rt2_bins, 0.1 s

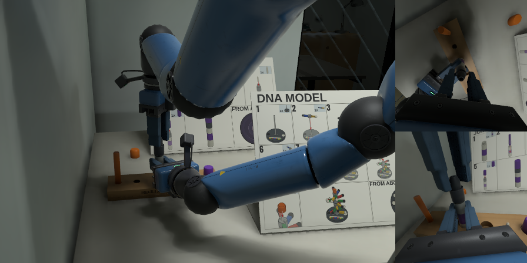R 647 58 71, 99 -8 -14, -9 -100 0, 20. L 648 58 138, 0 0 -100, 57 -82 0, 31. Base. Camera -87 426 469, 78 -51 -36, -54 -84 2

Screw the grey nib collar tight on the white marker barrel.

0 128 128 128 128 128 128 226 128 128 128 128 128 148 171 128 128 128
